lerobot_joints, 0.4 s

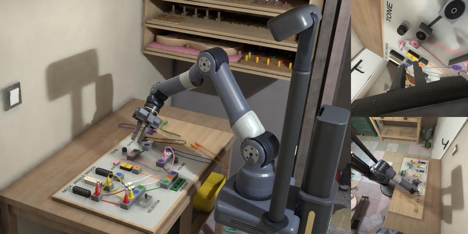R joints 18 48 74 47 74 4, 575 0 113, 9 70 -70, -64 -50 -58, 20. Torso joints 508. Base. Camera -272 1505 1035, 37 -82 -43, -90 -43 5
{"j1.pos": 17.6, "j2.pos": 48.3, "j3.pos": 74.5, "j4.pos": 46.6, "j5.pos": 74.2, "j6.pos": 4.5, "grip.pos": 18, "t1.pos": 508.1, "forward.pos": 0.0, "left.pos": 0.0, "turn_left.pos": 0.0}

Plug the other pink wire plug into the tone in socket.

{"j1.pos": 14.0, "j2.pos": 52.4, "j3.pos": 65.2, "j4.pos": 43.5, "j5.pos": 76.8, "j6.pos": 40.5, "grip.pos": 18, "t1.pos": 508.1, "forward.pos": 0.0, "left.pos": 0.0, "turn_left.pos": 0.0}
